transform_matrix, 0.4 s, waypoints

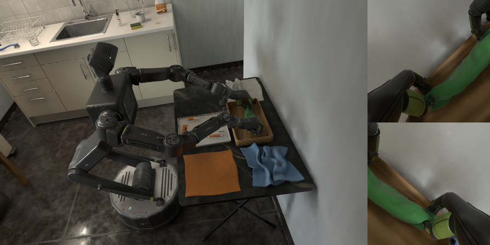R 758 -109 32, 41 -1 -91, 91 11 41, 2, tips 16 41 123, 24 58 125, 7 58 125, -10 43 56, -22 42 51. L 749 103 31, 40 0 -91, -91 14 -40, 2, tips 16 -40 123, 24 -58 125, 6 -57 125, -11 -43 56, -22 -42 51. Base. Camera 513 -1090 1029, -10 74 -66, 99 0 -15
right matrix: -0.101 0.907 0.409 0.758 0.994 0.113 -0.007 -0.109 -0.053 0.406 -0.912 0.032; gripper: 0.002; thumb: 0.016 0.041 0.123; index: 0.024 0.058 0.125; middle: 0.007 0.058 0.125; ring: -0.010 0.043 0.056; little: -0.022 0.042 0.051
left matrix: -0.124 -0.906 0.404 0.749 -0.991 0.137 0.003 0.103 -0.058 -0.400 -0.915 0.031; gripper: 0.002; thumb: 0.016 -0.040 0.123; index: 0.024 -0.058 0.125; middle: 0.006 -0.057 0.125; ring: -0.011 -0.043 0.056; little: -0.022 -0.042 0.051
base: 0.000 0.000 0.000

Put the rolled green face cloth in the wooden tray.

right matrix: -0.101 0.907 0.410 0.762 0.993 0.114 -0.007 -0.109 -0.053 0.406 -0.912 0.033; gripper: 0.029; thumb: 0.015 0.024 0.125; index: 0.024 0.069 0.125; middle: 0.006 0.068 0.126; ring: -0.010 0.041 0.063; little: -0.021 0.039 0.059
left matrix: -0.125 -0.908 0.401 0.753 -0.990 0.140 0.008 0.103 -0.064 -0.396 -0.916 0.031; gripper: 0.030; thumb: 0.015 -0.023 0.125; index: 0.023 -0.070 0.126; middle: 0.006 -0.069 0.125; ring: -0.011 -0.041 0.062; little: -0.021 -0.039 0.056
